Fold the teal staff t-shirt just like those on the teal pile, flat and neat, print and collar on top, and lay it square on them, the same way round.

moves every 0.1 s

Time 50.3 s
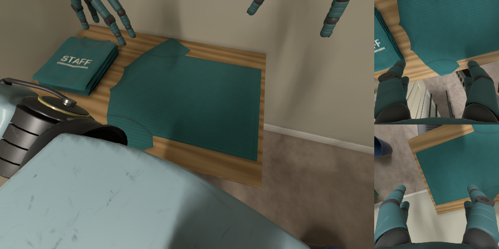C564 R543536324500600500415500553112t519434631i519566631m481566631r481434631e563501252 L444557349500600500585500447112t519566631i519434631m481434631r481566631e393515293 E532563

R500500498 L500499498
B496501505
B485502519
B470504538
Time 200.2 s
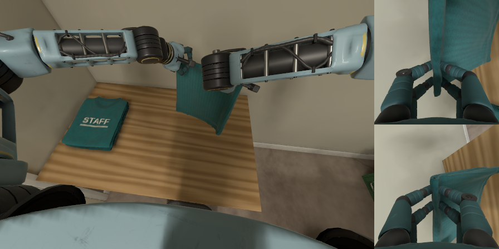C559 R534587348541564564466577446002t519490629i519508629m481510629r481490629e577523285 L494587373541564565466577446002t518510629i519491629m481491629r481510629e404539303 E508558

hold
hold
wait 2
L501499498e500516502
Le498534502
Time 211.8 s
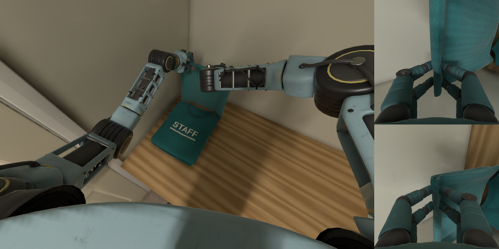C559 R538609378544554572472584454002t519490629i519508629m481510629r481490629e564543293 L498609403544554572472584454002t518509629i519491629m481491629r481510629e441595294 E508558

R493503487 L492503487
hold
R499500496
hold
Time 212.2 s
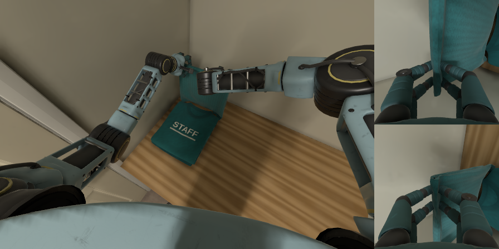C559 R535611375543556571471583452002t519490629i519508629m481510629r481490629e564543293 L495611399543556571471583453002t518509629i519491629m481491629r481510629e439597292 E508558

hold
hold
hold
L500499498
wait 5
R499501496 L498501496
R497504493500500501500 L497504493499500501500
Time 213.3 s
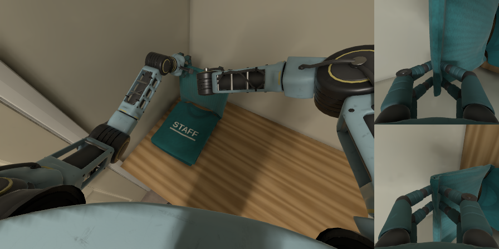C559 R535611374543556571471583452002t519490629i519508629m481510629r481490629e564543293 L495611399543556571471583452002t518509629i519491629m481491629r481510629e439597292 E508558

R495507490499500501500 L495507490
R494509488 L494508489
R493510487498500501500 L493510487499500501500
R492512486 L492512486498500501500
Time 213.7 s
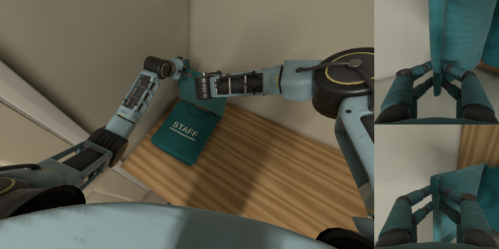C559 R534614372543557570470582451002t519490629i519508629m481510629r481490629e564544293 L493614396543557570470582452002t518510629i519491629m481491629r481510629e437599290 E508558

R492513485498500501500 L491513485
R491514484498500501500 L490514484498500501500
R491515482498500501500 L490514483498500501500
R490516481497500501500 L490515482498499501500
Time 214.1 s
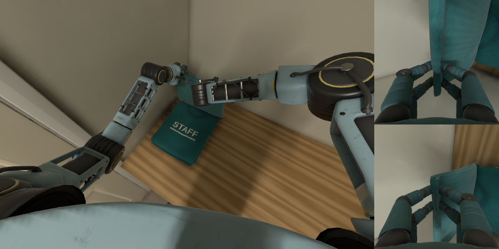C559 R530619367542559569469581450002t519490629i519508629m481510629r481490629e563546294 L490619391542559569469581450002t518510629i519491629m481491629r481510629e434602286 E508558

R490517480e494505500 L489517481497499501500
R489517480497500501500 L489517480497500502500
R488518479497500502500 L488518479
R488519479 L488519478498500502500
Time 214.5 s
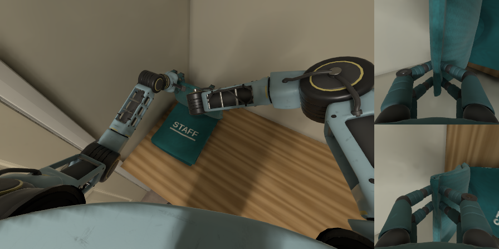C559 R527625361541562567468578447002t519490629i519508629m481510629r481490629e561549294 L486625385541562567468579447002t518510629i519491629m481491629r481510629e431606282 E508558

R488519478498500502500 L487520478498500501500
R488520478498499501500 L488520478497500501500
R488520477497499501500 L487520478497500502500
R488521477497500501500 L488520478497500502500
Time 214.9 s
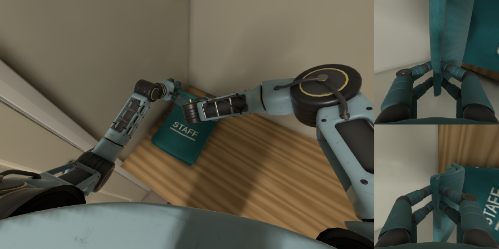C559 R522632354540564566467577445002t519490629i519508629m481510629r481490629e559552294 L482631379540564566466577445002t518510629i519491629m481491629r481510629e427609276 E508558

R488520477497500502500 L488520478497500502500
R488521477497500502500 L488521477
R487520478497500502500 L488520477497500501500
R488520478 L488520478497500501500
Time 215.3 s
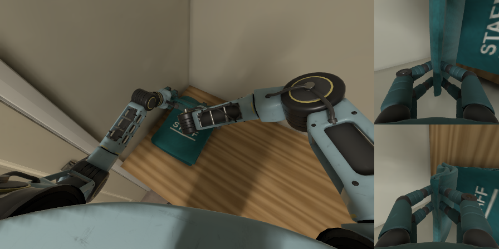C559 R519638348539567564465575443002t519490629i519508629m481510629r481490629e557556294 L479638373539566564465575443002t518510629i519491629m481491629r481510629e423611270 E508558

R488519478498500501500 L488519479
R489519478497500501500 L488519479498500502500
R489519479497500502500 L488519479498500502500
R490518480 L489518480498500502500
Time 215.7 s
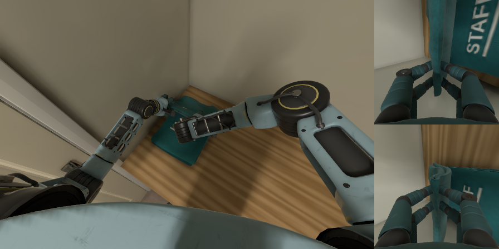C559 R515644342538569562464573441002t519490629i519509629m481510629r481490629e554561293 L475644367538569562464573442002t518510629i519491629m481491629r481510629e419612264 E508558

R490517481498500502500r500528483 L490517481498500501500
R491516482498499501500e491510498 L491516483498500501500
R492515483498499501500 L491515483498500501500
R492514484498500501500 L492514485498500501500
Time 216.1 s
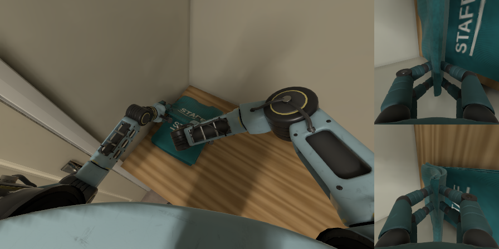C559 R511650336537571561463571440002t519490629i519509629m481510629r481491629e551564293 L471650361537570561463571440002t518510629i519491629m481491629r481510629e416612259 E508558

R493512486498500501500e498516496 L493512486498500501500
R494510488e499515496 L494510488
R497507491m500471482e503514496 L496506491
Re501507498
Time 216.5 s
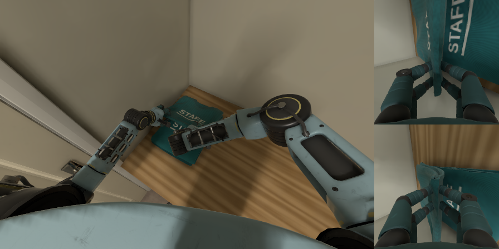C559 R509653333536572559463570439002t519490629i519509629m481510629r481491629e551568292 L469653358536572560463570439002t518510629i519491629m481491629r481510629e414613256 E508558

hold
hold
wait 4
R499502497 L499502497
R498505494 L498505494
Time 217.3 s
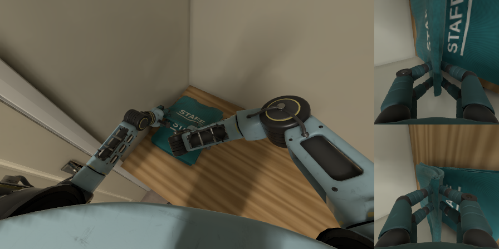C559 R509653333536572559463570439002t519490629i519509629m481510630r481491629e551569291 L469653357536572560463570439002t518510629i519491629m481491629r481510629e414613256 E508558

R496509492 L496509492
R495510490499500501500 L495510490499500501500
R495512488e497513495 L494512489
R494513487e499518493 L494512488
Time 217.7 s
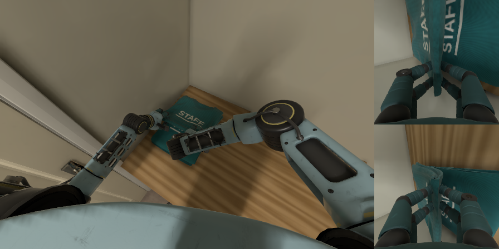C559 R507657330536572559462569438002t519490629i519509629m481510630r481491629e549572291 L467657355536572559462569439002t518510629i519491629m481491629r481510629e413613254 E508558

R494514486e498519492 L493514487
R493514486499500500500e496518492 L493514486499500501500
R492515485e496518491 L492515485
R492515485499500501500e497520490 L492515485498500501500
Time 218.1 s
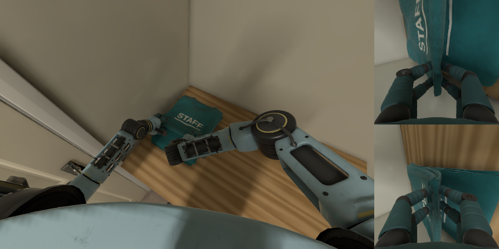C559 R505662326536573558462568438002t519490629i519509629m481510630r481491629e548578288 L464662351535573558461568438002t518510629i519491629m481491629r481510629e411612250 E508558

R492515484499500501500 L491515484
R492515484498500501500 L492515484
R492515484 L492515484499499501500
R492515484498499501500e495515490 L492514485498499501500
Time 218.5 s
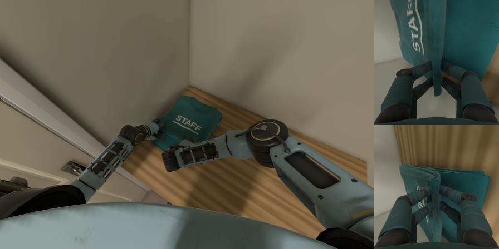C559 R502667321535574557461567437002t519490629i519509629m481510630r481491629e546583285 L462667346535574558461567437002t518510629i519491629m481492629r481510629e410612247 E508558

R492514485e498517489 L492513485
R492513485499499502500e498517489 L492513485498500501500
R493512485499500501500 L492512485
R493511486498500501500 L492511486498500501500
